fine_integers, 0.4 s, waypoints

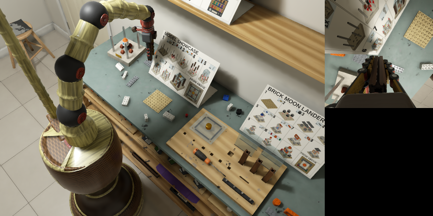R 620 232 177, 0 -2 -100, -76 -65 1, 23. Base. Camera -52 -788 1298, 35 47 -81, 79 -61 -1
61978,23234,17713,28387,-13068,108,2313,0,0,0

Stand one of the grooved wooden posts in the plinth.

62787,38476,19693,26982,-15967,36,1067,-6,-1,4
